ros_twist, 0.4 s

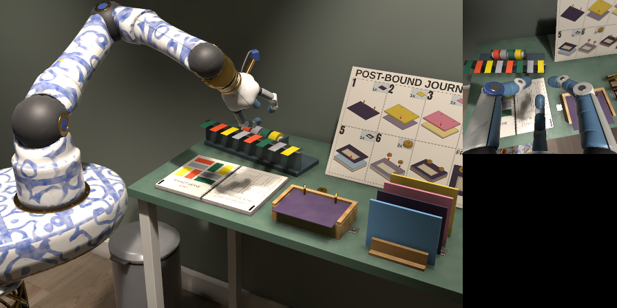R 564 -44 226, 70 25 -67, -3 -93 -37, 32, tips 0 -24 146, 21 12 147, -21 12 147. Base. Camera -172 -1184 762, 45 78 -43, 86 -50 -1

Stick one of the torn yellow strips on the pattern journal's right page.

twist: {linear: {x: 0.041, y: 0.013, z: -0.095}, angular: {x: -0.01, y: 0.01, z: 0.00}}
gripper: {position: 0.033}
thumb: {thumb_x: 0.000, thumb_y: 0.000, thumb_z: 0.000}
index: {index_x: 0.000, index_y: 0.000, index_z: 0.000}
middle: {middle_x: 0.000, middle_y: 0.000, middle_z: 0.000}
cmd_vel: {linear: {x: 0.000, y: 0.000}, angular: {z: 0.000}}
